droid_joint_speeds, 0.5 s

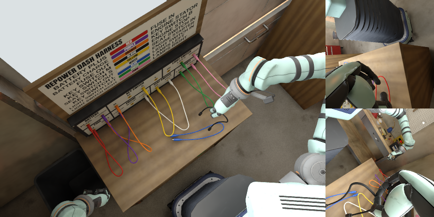R joints 97 83 -61 123 143 -72 -13, 402 -135 274, 17 0 -99, -5 100 -1, 0, tips 15 32 91, 17 44 92, 6 37 55. L joints 59 103 -53 117 138 -69 -96, 445 343 144, 60 3 -80, 52 74 42, 10, tips 14 -23 90, 14 -56 91, 5 -36 63. Torso joints 208. Base. Camera 302 155 1075, 25 -18 -95, -59 -81 0

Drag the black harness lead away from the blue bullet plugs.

[0.06, -0.16, -0.04, -0.05, 0.00, -0.05, 0.09, 1.00, 0.000, 0.000, 0.000, 0.000, 0.000, 0.000, 0.000, 0.000, 0.000, 0.00, 0.00, 0.00, 0.00, 0.00, 0.00, 0.00, 0.87, 0.000, 0.000, 0.000, 0.000, 0.000, 0.000, 0.000, 0.000, 0.000, 0.000, 0.000, 0.000, 0.000]
